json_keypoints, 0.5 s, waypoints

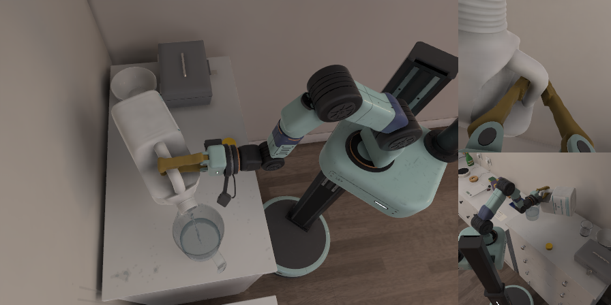R 399 -338 276, 70 -72 2, 15 17 97, 16. Camera 558 -91 832, -42 -25 -87, -58 81 4
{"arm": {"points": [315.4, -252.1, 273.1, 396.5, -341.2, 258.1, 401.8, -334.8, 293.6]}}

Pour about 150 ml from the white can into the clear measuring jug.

{"arm": {"points": [313.7, -249.7, 275.2, 395.9, -337.6, 269.9, 399.1, -333.5, 289.2]}}
